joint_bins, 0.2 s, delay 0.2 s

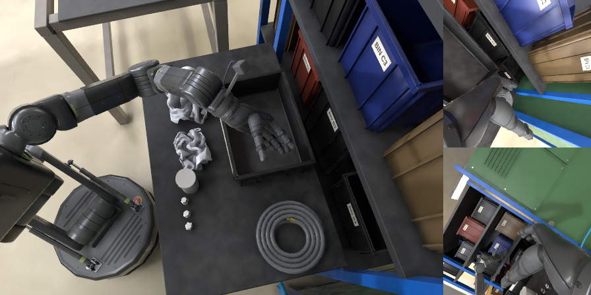R joints 43 48 -26 128 -98 25 -96, 446 -63 373, -10 98 15, 99 10 3, 96, tips 15 -12 123, 21 106 124, 4 106 125, -13 107 122, -28 104 102. L joints 48 65 -5 97 58 -68 132, 603 485 348, 87 -47 -13, -28 -71 64, 96, tips 15 12 123, 21 -106 124, 4 -106 125, -13 -107 122, -28 -104 102. Torso joints 200. Camera 645 242 968, -23 27 -93, 84 55 -5

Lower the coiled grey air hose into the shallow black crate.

128 128 128 128 128 128 129 255 128 128 128 128 128 128 128 128 128 128 128 128 128 128 128 146 120 90 111 119 140 123 255 128 128 128 128 128 128 128 128 128 128 128 128 128 128 128 128
